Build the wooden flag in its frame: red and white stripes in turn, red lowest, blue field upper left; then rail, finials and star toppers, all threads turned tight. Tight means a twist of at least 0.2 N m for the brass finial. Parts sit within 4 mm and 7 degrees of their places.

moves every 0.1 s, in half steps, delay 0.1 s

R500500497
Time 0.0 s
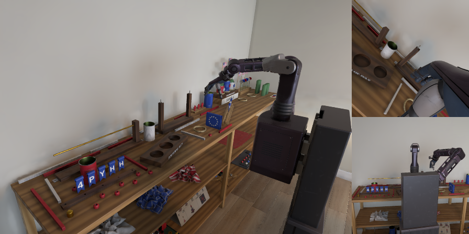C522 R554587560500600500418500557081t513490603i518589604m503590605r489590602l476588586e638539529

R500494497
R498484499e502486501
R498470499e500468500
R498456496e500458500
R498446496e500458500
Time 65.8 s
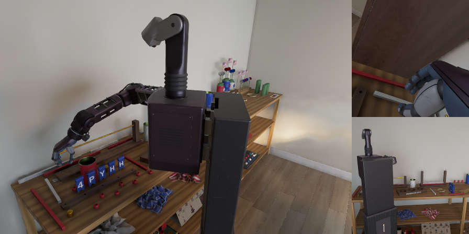C522 R387632447499600499409499459025t512521604i517558605m504558606r489558602l477560592e454573507

hold
hold
hold
hold
hold
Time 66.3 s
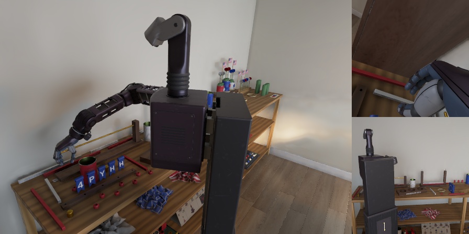C522 R388632448499600498409498459025t512521604i517558605m504558606r489558602l477560592e454573507

hold
hold
hold
R495508485502494499500t500499500i500501500m500501499r500501500l500502500
R486520473501486497500
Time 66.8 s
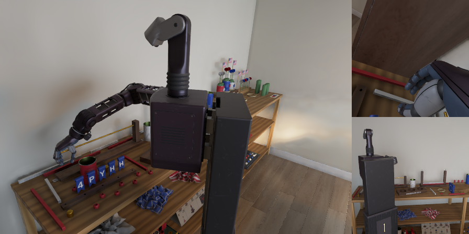C522 R388632448499600498409498459025t512521604i517558605m504558606r489558602l477560592e454573507

R478530463503480497500m500501500
R476536458503476497500
R471542449505472496500
R466548442504468494500
R468552439504466494500
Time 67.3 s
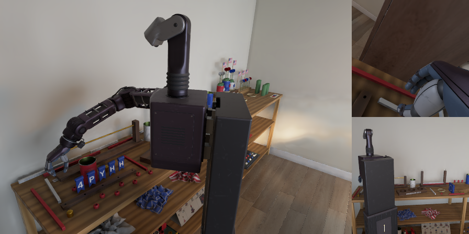C522 R382640439502600501418502443027t512520604i517559605m504559605r489559602l477562592e445576498

R469554443505468496500
R472554451506474498500
R480552461504480501500
R489548474503486501500
R493540487
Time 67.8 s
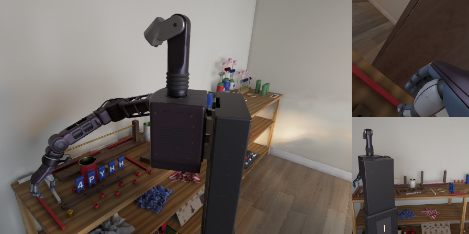C522 R374654426506600506436508424027t512520604i517559605m504559605r489559602l477562592e435585479

R499524496
hold
hold
hold
hold
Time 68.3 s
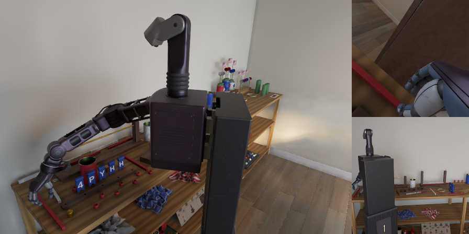C522 R373660424505600506438508422027t512520604i517559605m504559605r489559602l477562592e435589475

R498514501
R495530504502498499500
R496536506
R498538505
R498532501
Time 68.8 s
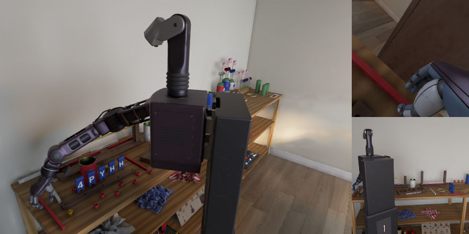C522 R372666426506600507439509421027t512520604i517559605m504559605r489559602l477562592e436593472

R500524500
R502514499
hold
R501500497
hold
Rt500506500i500495500m500494500r500494500l500495500
Rt500505500i500496500m500498500r500495500l500494500
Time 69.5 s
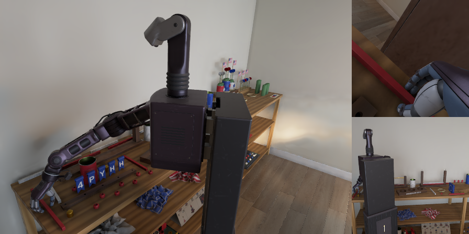C522 R372671426505600507439509421026t512520604i517558605m504559605r489559602l477562592e436597468

Rt501515496i500493498m500496498r500495500l500494499
Rt503527489i500486495m500492497r500496500l500495499
Rt505533482i500482493m500490496
Rt500494502i500502501m500502501
Rt501506498i499494498m500499500r501495498
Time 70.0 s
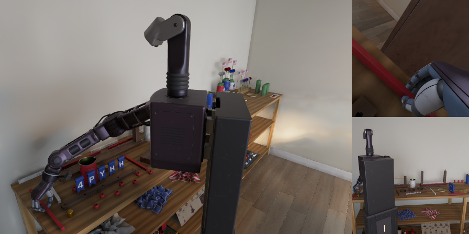C522 R372671426505600507439509421007t513534601i518553604m504553604r489553603l476553591e436597468

Rt502519491i498486495m500494498r501494498
R501496497t504529483i499483493m500492497r501496498
R501486497e494484508
R501472497t503528484i500480492m500492497r500496499l500498500
R502460499t502526485r500497499
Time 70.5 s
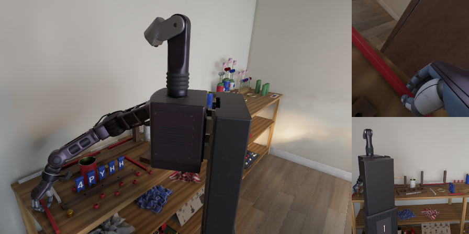C522 R372670426505600507439509421006t515535601i517553604m503552604r490550602l476553591e436596469

R502452499i501478491
R502442499i502477490m501491496r500497499
R503434497
R503424501500502500500t500524486m501492497r500497499
R505418509500506500500
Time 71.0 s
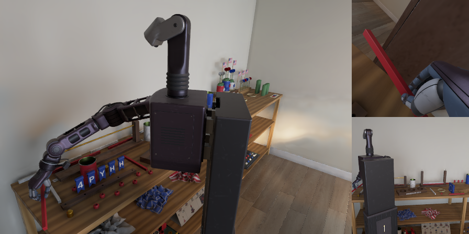C522 R372656426505600507439509421004t515536601i513554605m503551604r489547601l476551591e435587476

R513414525498516501500e511438554
R520420544496524501500e521440565
R525432559497530503500e534446573
R531446568497534503500t498525486i504476490
R531456568497536503500
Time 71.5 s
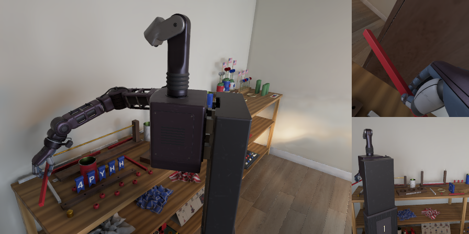C522 R376636435504600505426506433005t515536601i513554605m503551604r489547601l476551591e439572491

R529458568497538503500
R528460566497538503500
R528460566497538503500
R529460568498536505500t498525485i502478490m501493497r501498500
R529460568499536504500
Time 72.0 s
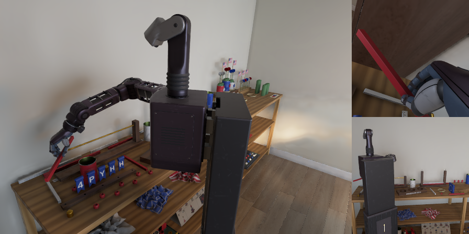C522 R383625454501600501408501462005t514534602i514553605m503551604r489547601l476551591e453566507

R530460566499536504500t497525486i500480491m501493497e554480538
R527460565499536504500t499526486i495487495m500494497r500493497e552480532
R525464559501532504500i495490496r500491496
R523470553501528504500t502526486i497489495
R519474542501524502500t502525487i498486494r501493497
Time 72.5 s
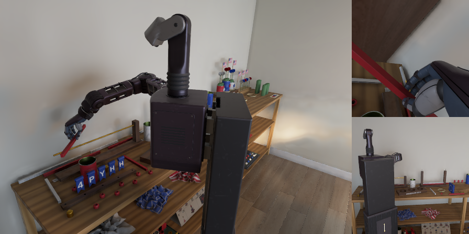C522 R390614472496600500400496494007t510532602i519551605m504552605r489551603l476551591e467562516

R514478533501520502500
R509488518t503526486i499484493
R504496505500504500500t503527485i500483493
hold
hold
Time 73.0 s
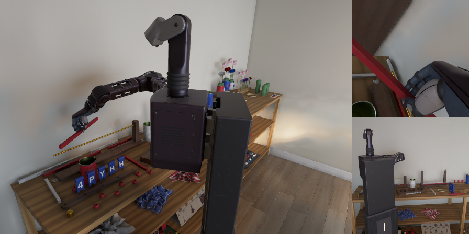C522 R393610480495600501400495508007t511533602i519551604m503551604r489550602l476551591e472561519

B500499499
B497493495
Rt504527485i497485493 B491482488
B485469480
B480460473
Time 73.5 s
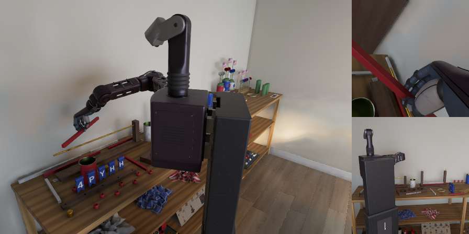C522 R395610484495600501401495510006t511532602i520551604m503551604r489551602l476551591e477561523

B477454468
Rt504528484i498482492 B476453467
B477455469
Rt505528484m500493497 B480462474
B485471480
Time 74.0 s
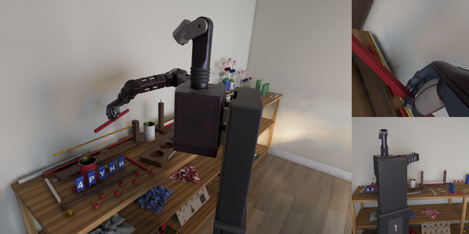C522 R423610520495600501402495521006t512533602i517552604m503551604r489550602l476551591e507561547

Ri500481492 B492483488
B497492494
B497491494
B494480487
B490467479
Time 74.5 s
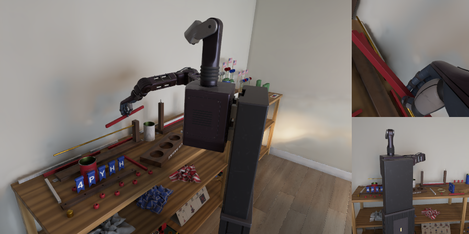C522 R434610531495600502403495525006t513533602i516553605m503551604r489548601l476551591e520561556

B487457472
Rt503527485i501480491m501495498 B485452469
B485451468
B486455470
Rt502526486i497482492 B488462474
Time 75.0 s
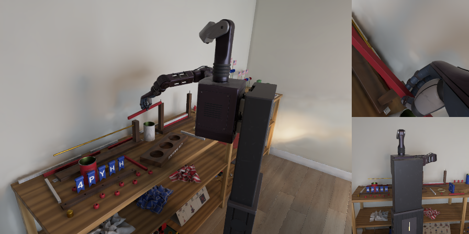C522 R461610562495600502407495535006t513533602i520552605m504551604r489549602l476551591e547561576

B491471480
B495482488
B498492495
B499491495
B498481488
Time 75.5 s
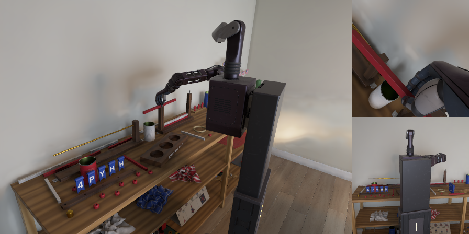C522 R478610578495600502409495541006t513533602i516552605m504551604r489548601l476551591e564561587

B497468480
B495458474
B494452470
B494451469
B494454470
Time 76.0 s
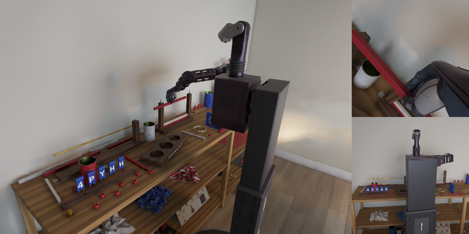C522 R497610598496600503413495548006t513533602i516553605m504551604r489548601l476551591e585561601

B495460474
B496468480
B498480488
B499491494
hold
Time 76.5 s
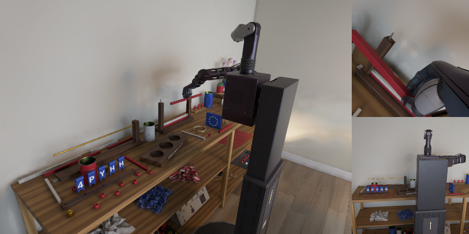C522 R521610620496600503417495556006t513533602i516553605m504551604r489548601l476551591e608561614

hold
hold
Rt502526486i500481492
hold
hold
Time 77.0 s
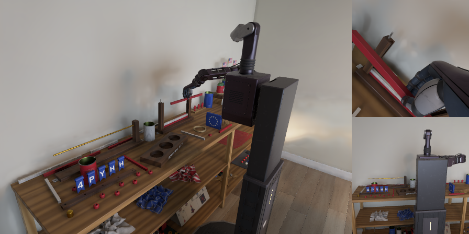C522 R521610619496600503417495556006t513533602i515553605m504551604r489548601l476551591e609561614

Rt502526485i504479491
hold
hold
hold
R491498511502496501500
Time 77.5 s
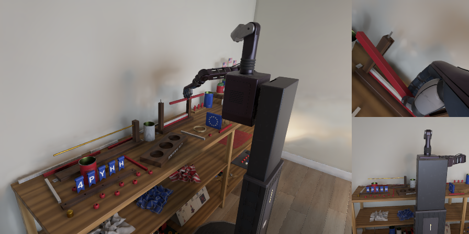C522 R521610619496600503417495556006t512533602i513553604m503551604r489547601l476551591e609561614

R479500527505494504500
R470500540506492505500
R467498548506490508500
R461498554508488509500t501526485i503478490r501498500
R460500555508486509500
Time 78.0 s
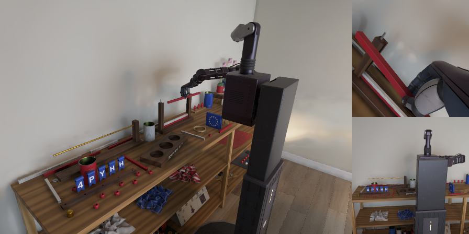C522 R515610628492600506414490551006t512533602i513553605m503551604r489547601l476551591e606562615

R463500552508486509500i501479491
R465500549506490508500t502526486i498483493r500493497
R469502542505492507500i495487494m500495498e470500501
R474502533505494507500t504526487i494490495
R479502524505496504500t504525487i497487494m500496498
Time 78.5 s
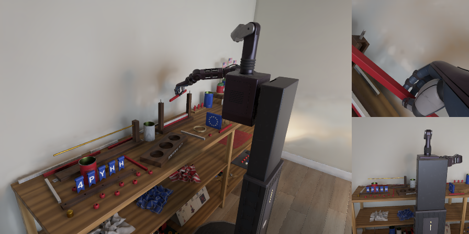C522 R505611642484598510410482540007t510532602i520550604m504551605r489551603l476551591e598563615

R484506515503498503500t504524488i499483493m500495498r501494497
R491504508t504527486i499479491m500492497l501498500
Rt504528485
hold
hold
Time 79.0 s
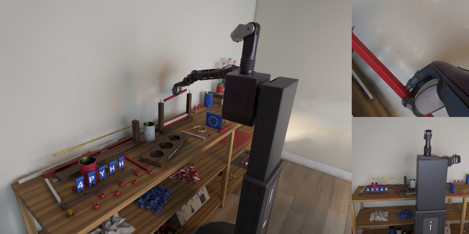C522 R502612647482598511410479538006t511533603i517552605m503551604r489549601l477549591e594564615

hold
R500498497499512502500t504527486m501494498r501496499
R501500498500524506500
R503506497507520517500
R504512495514508523500t504525487i500481492r501495498
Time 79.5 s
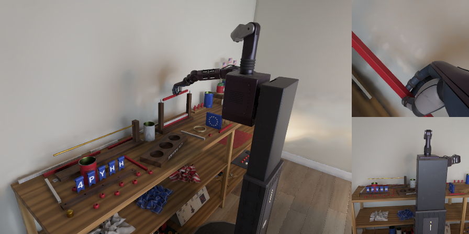C522 R502612647481597513414477546006t511533603i517552605m504551605r489549602l477549591e595564615

R502514494512500516500
R500512494508498507500t504524488i498482493m500494498
R495508493t503524488i495485494m500495498
R495504490500500500500t504523489i495487495
R497500492t504522490m500496498r500495498
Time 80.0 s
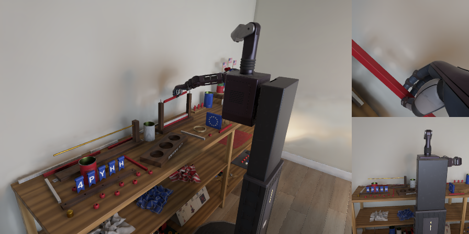C522 R501615647471593521419464546007t512532603i521551605m504551605r490550602l477549591e598570614

R498500493499500502500t504521490
R501502493t504521491m500496499
R504502493
R505500494
R505500497
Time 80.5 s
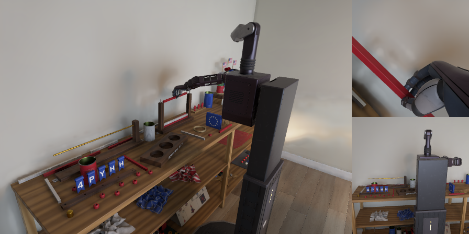C522 R501616645470593520419464546007t512532603i519551605m504551605r489550602l477549591e598571614

R506500500t504520491
R507500501t504519491i498487495m500497498
R508500497498502499500t505519492i498488495
R507500492495502496500m500497499
R502500494491500489500t505521491i498487495m500496499
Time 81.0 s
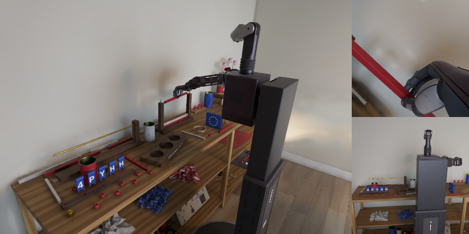C522 R503616646470593520419464546007t512532603i519551605m503552605r489551602l477549591e600571614

R497500497483500483500t506523489i499486494e472468502
R494498500481502479500m500494498l500499500
R493498502481502479500i499486495
R493502502483500480500m500495498
R493502502485500484500
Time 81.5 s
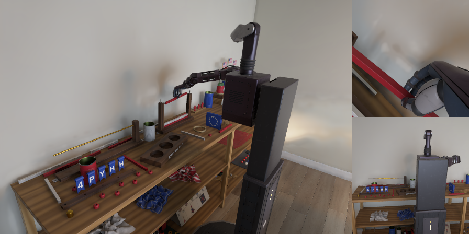C522 R503617645485599507415484550007t512531604i519550605m503551605r489551602l477548591e593564614

R496506499489500488500t506522491i499487495m500496499
R498510499492500491500t506520491r501495498
Rt506519492i499488495
Rt506518493i499489496m500497499r501496498
Rt505516494
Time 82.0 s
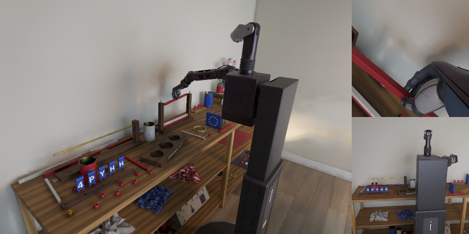C522 R502619646496600497414498550007t512531604i518551605m503551606r490551602l477548591e586564614

Ri499490496r500497499
Rt505515494i499491497m500498499r500498499
hold
R500494497t505516494
R500484497t505517493i500490496m501497499
R501476496t506518493i500489496
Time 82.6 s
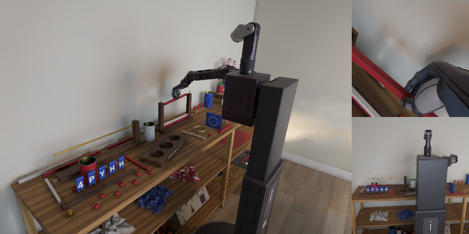C522 R502619646495600497414497551008t512531604i517551605m503552605r490551602l477548591e586564614

R501474496
R500474497t505519492i499488496m500496499
R500472497
R500478497t505518492
Rt504517493
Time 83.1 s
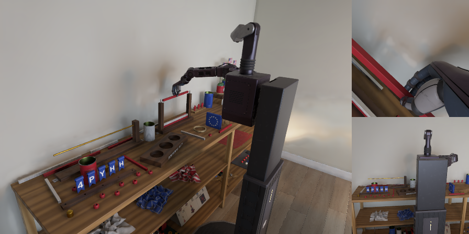C522 R502612646495600497414497551007t514532604i518552606m503551606r490550601l477548591e587562614

Rt503515494i499488495m500497499r500499500
R501498496501500498500t502514495m500498499
Rt502513495i499489496
hold
R501498498503500503500t502515494
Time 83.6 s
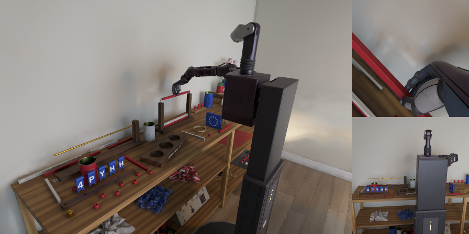C522 R502612646496600498414498551007t514532604i518552605m503551606r490550601l477548591e587561614

R500498500508500507500t502516494i499488496e513492500
R503500500511502509500t502517493i499487495m500496498l500499500e516494503
R501498498514500512500
R501500498514500512500
R503498500512500510500
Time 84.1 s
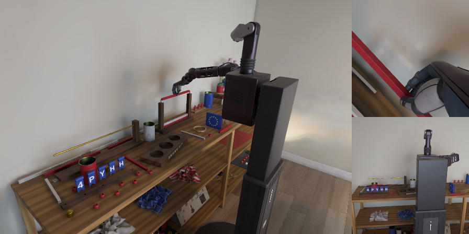C522 R502612647489599506414487550007t514532604i517552605m503551605r490550601l477547591e590560614

R501498498511500509500
R501498498509500508500
R500498497506500505500
hold
hold
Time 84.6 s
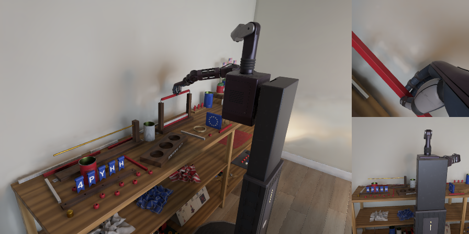C522 R502611647482597514416477549007t514532604i517552605m503551605r490550601l477547591e594562615

R503508497508500509500
R504516495512498516500
R502516494509496513500
R500512494505498504500
R497508495t501517493r500500501
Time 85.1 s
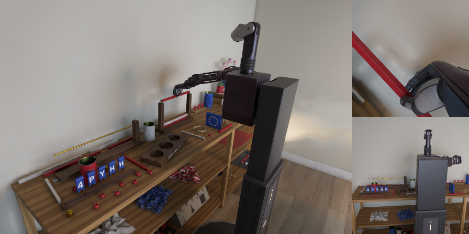C522 R502615647474595519417468546007t514532604i517552605m503551605r490550601l477547591e597566615

R494504492500500500500
R495502490499500502500
R499500492r500498499
R501500493499500502500
R504500493
